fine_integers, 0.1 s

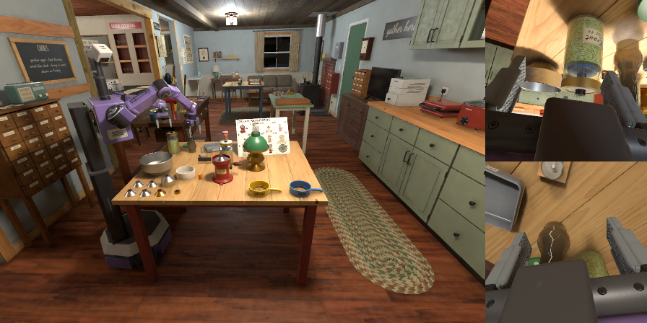R 564 -142 185, -1 0 -100, -94 -35 1, 94. L 455 204 191, -20 -58 -79, 94 -34 1, 94. Base. Camera -140 -1699 730, 54 72 -43, 79 -61 -2
56365,-14220,18517,25770,-17942,-114,9400,45485,20354,19097,21739,15212,-7436,9400,0,0,0

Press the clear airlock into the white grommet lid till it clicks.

58197,-17686,13002,26061,-17477,19,9400,41844,22282,19826,23293,16323,-5134,9400,1,0,-1
